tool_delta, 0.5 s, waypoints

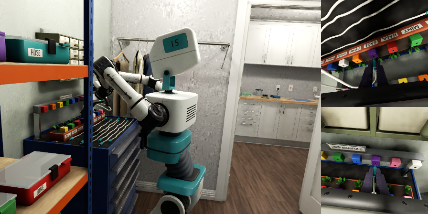R -513 258 1514, -71 70 3, 13 8 99, 11. L -463 318 1359, -64 71 29, -41 0 -91, 12. Base. Camera 427, 1 18 98, 100 -6 0

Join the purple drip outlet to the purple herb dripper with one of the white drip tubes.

R515501514500502500489 L518502518500503500488 B500500500
